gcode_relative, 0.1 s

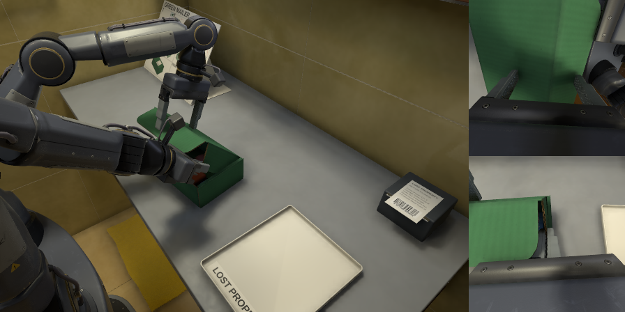R 469 -121 121, 76 -1 -65, 0 -100 2, 2. L 496 -2 173, -42 1 -91, -91 1 42, 96. Base. Camera 131 -570 623, 54 54 -65, 70 -71 -1

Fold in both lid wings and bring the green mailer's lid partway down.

T1 G91 G1 X0.0 Y0.0 Z0.0 A0.0 B0.0 C0.0 S19.8
